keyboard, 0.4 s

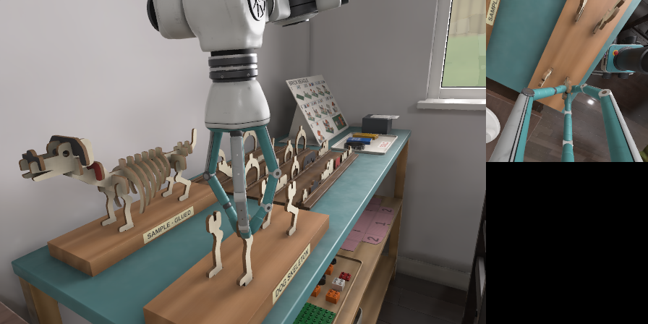R -9 222 413, 2 100 0, 85 -1 -53, 4, tips 0 -7 200, 7 6 199, -7 6 199. Base. Camera 342, -1 29 96, 100 5 0

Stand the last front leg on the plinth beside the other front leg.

> z5 thumb 0 13 -7 index 2 -9 -2 middle -1 -9 -2
